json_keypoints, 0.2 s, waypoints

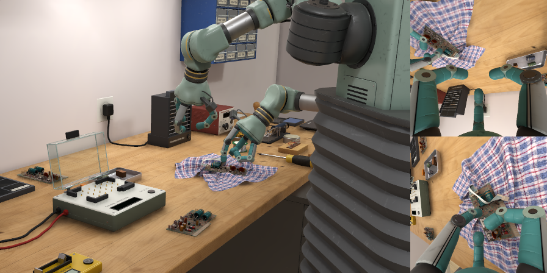R 565 215 804, -2 67 -74, 2 -74 -67, 9, tips 0 0 147, 16 9 109, -16 10 108. L 495 348 916, 36 2 -93, -70 66 -25, 42, tips 0 29 133, 25 -14 133, -25 -14 133. Camera -817 650 1215, 94 -25 -23, -25 -97 4
{"right": {"points": [567.1, 134.3, 893.0, 564.8, 225.5, 813.7, 565.4, 203.8, 794.1], "thumb": [0.0, -0.1, 146.7], "index": [16.5, 9.3, 108.7], "middle": [-16.3, 9.6, 107.8]}, "left": {"points": [452.3, 344.8, 1028.1, 473.5, 368.3, 908.3, 517.0, 327.2, 923.9], "thumb": [0.0, 29.0, 132.6], "index": [25.1, -14.3, 132.8], "middle": [-25.1, -14.2, 132.7]}}

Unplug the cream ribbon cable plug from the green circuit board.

{"right": {"points": [566.8, 134.3, 893.4, 564.5, 225.6, 814.1, 565.1, 203.8, 794.5], "thumb": [0.0, 0.7, 146.7], "index": [16.6, 9.3, 108.6], "middle": [-16.4, 9.7, 108.6]}, "left": {"points": [480.2, 333.4, 1009.2, 495.7, 353.1, 887.8, 532.5, 304.7, 900.6], "thumb": [0.0, 28.8, 132.8], "index": [25.4, -14.3, 133.0], "middle": [-25.4, -14.3, 132.8]}}
